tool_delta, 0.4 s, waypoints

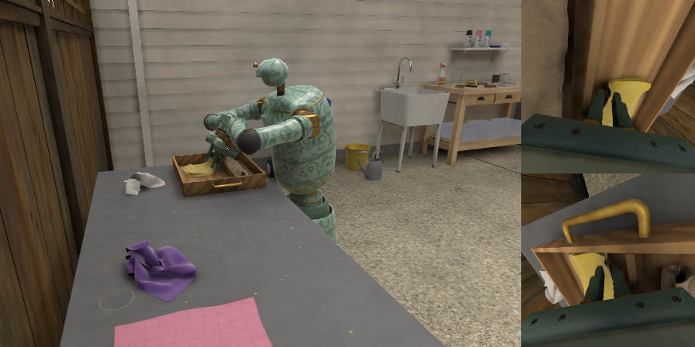R -247 524 1684, -46 86 -23, 82 51 28, 15. L -209 524 1582, -52 85 -9, -81 -52 -27, 15. Base. Camera 563, 0 33 94, 100 0 0

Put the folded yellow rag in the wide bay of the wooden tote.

R500500499499500500507 L500500498501501500507 B500501500
